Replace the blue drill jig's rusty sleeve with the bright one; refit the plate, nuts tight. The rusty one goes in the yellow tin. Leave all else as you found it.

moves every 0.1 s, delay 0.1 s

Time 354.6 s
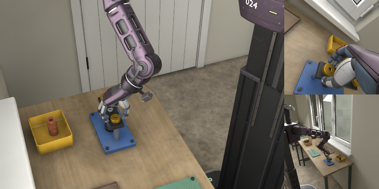C541 R482707465501600500404501472038t513513604i520564605m505564605r492534550l482533546e482615517

R501499499499446500500t500501500m500501500r500500502l500500501
R501500499500446500500
R501500500500446500500r500500502
R501500500500446500500r500500502l500500501
R501499500500446500500l500500501
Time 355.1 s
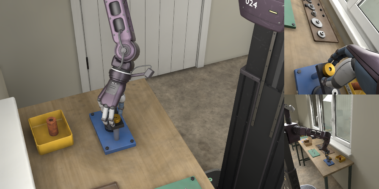C541 R481707465500600500470500405038t513514604i520564605m505565605r492534554l482533547e482609526

R501499500500447500500l500500501
R501500500500451500500r500500501l501500502e501510494
R501500501500468499500
hold
hold
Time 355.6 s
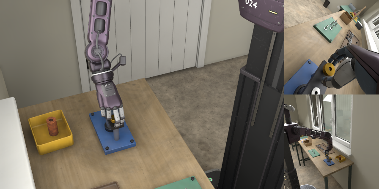C541 R481707465500600500545500411038t513514604i520564605m505565605r492534556l482533550e482612524

R502499499
hold
hold
R501499499
R502499498
hold
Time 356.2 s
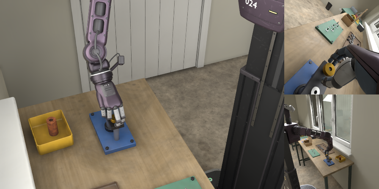C541 R482707465500600500545500411038t513514604i520564605m505565605r492534556l482533550e482612524

hold
hold
Rt500512500i500489500m500488500
hold
Rt500506500i500494500m500495500
Rt501509498i499498499m500499498r500500499l500500499
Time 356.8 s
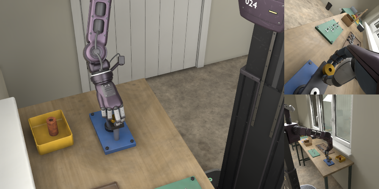C541 R482707465500600500545500411025t513520605i520557605m505557606r492534556l482533550e482612524

Rt502522492i499492497m500492495r500500497l500500498
Rt504533485i498486495m500486493
R501499499500503500500t504531486i498485495l500500498
R501499499500510500500t504532486i498483495m499484494r500500498l500500498
R502498499500511501500r500500498
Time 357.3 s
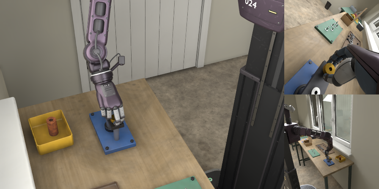C541 R481707465501600500542500409021t513523604i520557605m505557604r492534553l482533547e482612524

R502498499500507501500r500500498l501501498
R501499499
Rr500500498l500500498
hold
R501499499500503500500
R501499499500510500500t506533485r500501498l500501499
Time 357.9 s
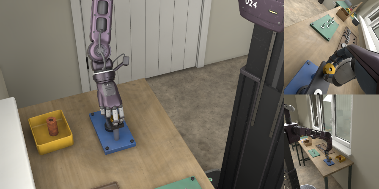C541 R482707465500600500533500406021t511522604i521556605m504556605r492534549l482534544e482611525

R501499499500512500500
hold
hold
Ri496484494r499501499l500501499
hold
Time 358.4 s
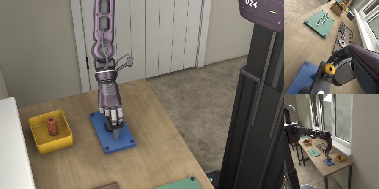C541 R482707465500600500522500402021t512522604i521556605m504556605r492535548l482535543e482610526

R501499499500504500500
R500499499500511500500
R500499499500512500500
hold
hold
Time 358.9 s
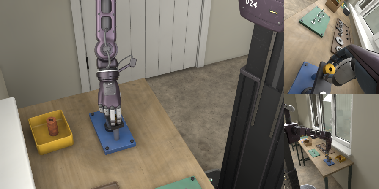C541 R482707465500600500510500401021t512522604i519556605m503556605r491535547l482536543e482610526

hold
R500499499500507500500
R500499499500513500500
R500499499501510500500
hold
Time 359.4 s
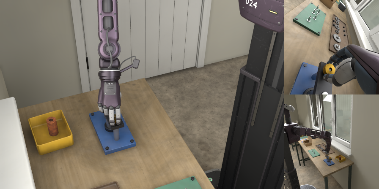C541 R482707465501600500500500400021t511522604i519556605m503556605r491535547l482536543e482609526

R500499499500501501500
hold
hold
R500499499500507500500
R500499499500513500500
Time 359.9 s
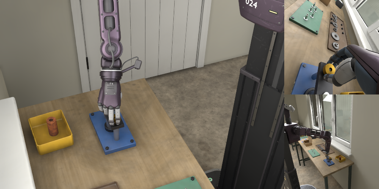C541 R482707465500600500498500400021t511522604i519556605m503556605r491535547l482536543e482609526

R500499499500511500500
hold
hold
R499499499500507500500
R499499499500513500500
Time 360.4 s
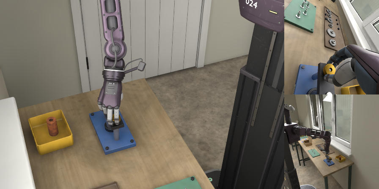C541 R482707465500600500485500401021t510522604i519556605m504557605r491535547l482536543e482609526

R499499500500510500500t509533485r500501500
hold
hold
R500499499501508501500e502504504
R500499499501514501500
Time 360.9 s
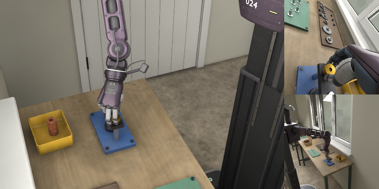C541 R482707465501600499475500403021t509522604i519556605m504557605r491536547l482536543e482609526

R500499500500511500500t511533485
hold
hold
R500499499500507500500e502504504
R500499499500513500500t512533484
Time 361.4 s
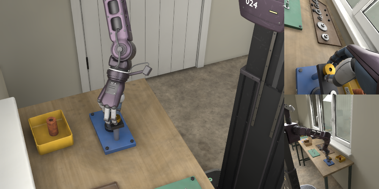C541 R482707465500600500462500408021t509522604i519556605m504557605r491536547l482536543e483611528

R500499500500510500500
R501499499500504500500
Rt513533484i498482493m501486494
hold
R502499499500502500500
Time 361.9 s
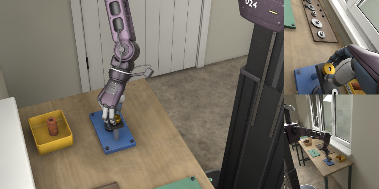C541 R481707465500600499451500413021t510523604i521556605m504555605r491536547l482536543e484612529

R502499498500507500500
R502499498501512500500
R502499499501510500500
hold
Rt515533484i496482493
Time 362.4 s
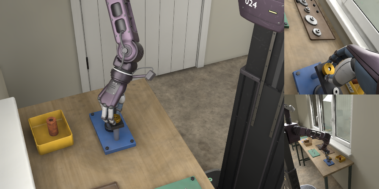C541 R481707465500600500442500419020t508523604i521556605m505555605r491536547l482536543e484613528

R502499499
Rt513526490i497486495m500490496
R502498498500501500500t505509498i499495499m500496499
Rt500499500i501501500m500501500
R502498499t500497500i500503500m500503500
R502496499t501496500i500505500m500505500
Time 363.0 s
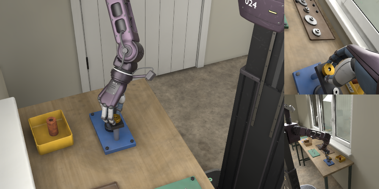C541 R481707465500600500441500419023t508521604i521556605m505556605r491536547l482536543e484614528

R503488500500500501500t503484500i500517500m500517500r500499504l500499503
R504479503501498503500t504480500i500517501m500519500r500499503l501498504
R511474508503492511500t503486500i499512500m500513500r500498506l501497504e505492521
R517471512506486519500t502495500r500500503l500499503e507495522
R522470515509483522500r500500503l500500503e508497521
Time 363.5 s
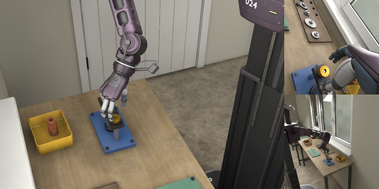C541 R483699466493600501445497416061t511502604i521575606m505576605r491534551l482533546e485610533

R523471515510482523500t501501500i500501500r500500502
R523472516512482523500
R520473514512485521500r500500501l500500501e505501511
R513483509509491514500r500500501e504504507
hold
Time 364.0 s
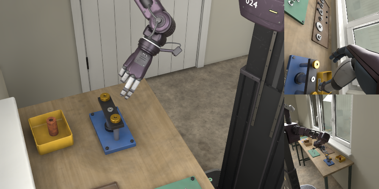C541 R493682475451586511476499403062t513502604i520576605m505577605r492534555l482533550e488610541

R501500500501499501500
hold
hold
hold
hold
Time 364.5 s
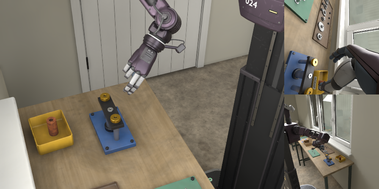C541 R494682475448585512478500402062t513502604i520576605m505577605r492534555l482533550e488610542

hold
hold
hold
hold
hold
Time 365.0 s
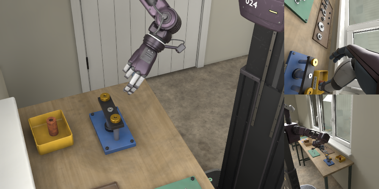C541 R494682475448585512478500402062t513502604i520576605m505577605r492534555l482533550e488610541

done
